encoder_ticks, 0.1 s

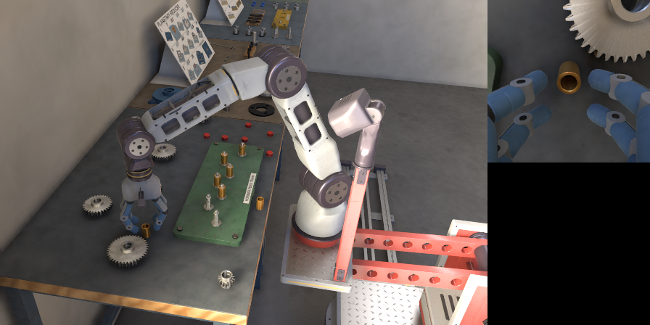R joints -34 21 92 0 67 11, 778 304 30, -1 0 -100, 93 38 -1, 36, tips 19 -26 146, 18 26 147, -18 26 147, -18 -25 147. Torso joints 185. Base. Camera 403 1161 826, 12 -82 -55, -99 -17 3
1667,2291,3099,2048,2808,2178,36,19,-26,146,18,26,147,-18,26,147,-18,-25,147,185,0,0,2048

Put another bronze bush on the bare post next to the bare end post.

1667,2293,3105,2048,2798,2177,15,19,-15,146,18,14,147,-18,14,147,-18,-13,147,185,0,0,2048
